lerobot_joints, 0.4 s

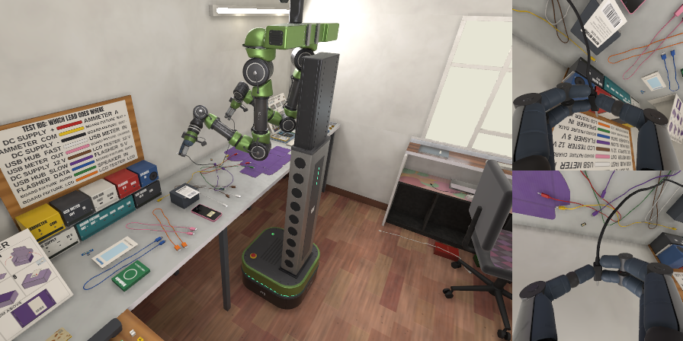R joints -38 4 128 -48 -110 -87, 473 -30 1156, 43 20 -88, -35 93 4, 6, tips 0 -12 127, 12 11 130, -12 11 131. L joints 21 -8 131 -46 -104 -79, 398 442 1103, 39 27 -88, -64 77 -4, 5, tips 0 6 127, 12 -17 129, -12 -15 131. Torso joints 787. Base. Camera -613 1276 1757, 48 -72 -50, -83 -56 2
{"right_j1.pos": -38.2, "right_j2.pos": 3.6, "right_j3.pos": 128.0, "right_j4.pos": -47.8, "right_j5.pos": -109.9, "right_j6.pos": -87.5, "right_grip.pos": 5, "right_thumb_x.pos": 0.0, "right_thumb_y.pos": -11.9, "right_thumb_z.pos": 127.2, "right_index_x.pos": 11.5, "right_index_y.pos": 11.4, "right_index_z.pos": 130.1, "right_middle_x.pos": -11.5, "right_middle_y.pos": 10.7, "right_middle_z.pos": 131.2, "left_j1.pos": 21.1, "left_j2.pos": -8.3, "left_j3.pos": 130.5, "left_j4.pos": -45.9, "left_j5.pos": -104.2, "left_j6.pos": -79.5, "left_grip.pos": 4, "left_thumb_x.pos": 0.0, "left_thumb_y.pos": 5.6, "left_thumb_z.pos": 127.3, "left_index_x.pos": 11.5, "left_index_y.pos": -17.1, "left_index_z.pos": 128.8, "left_middle_x.pos": -11.5, "left_middle_y.pos": -15.2, "left_middle_z.pos": 130.6, "t1.pos": 786.8, "forward.pos": 0.0, "left.pos": 0.0, "turn_left.pos": 0.0}

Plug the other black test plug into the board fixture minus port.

{"right_j1.pos": -38.2, "right_j2.pos": 3.6, "right_j3.pos": 128.0, "right_j4.pos": -47.8, "right_j5.pos": -109.9, "right_j6.pos": -87.5, "right_grip.pos": 0, "right_thumb_x.pos": 0.0, "right_thumb_y.pos": -8.4, "right_thumb_z.pos": 125.3, "right_index_x.pos": 11.5, "right_index_y.pos": 6.6, "right_index_z.pos": 127.3, "right_middle_x.pos": -11.5, "right_middle_y.pos": 6.7, "right_middle_z.pos": 129.1, "left_j1.pos": 21.1, "left_j2.pos": -8.3, "left_j3.pos": 130.5, "left_j4.pos": -45.9, "left_j5.pos": -104.2, "left_j6.pos": -79.5, "left_grip.pos": 0, "left_thumb_x.pos": 0.0, "left_thumb_y.pos": 0.6, "left_thumb_z.pos": 124.2, "left_index_x.pos": 11.5, "left_index_y.pos": -15.1, "left_index_z.pos": 128.6, "left_middle_x.pos": -11.5, "left_middle_y.pos": -9.0, "left_middle_z.pos": 127.7, "t1.pos": 786.8, "forward.pos": 0.0, "left.pos": -0.1, "turn_left.pos": 0.0}
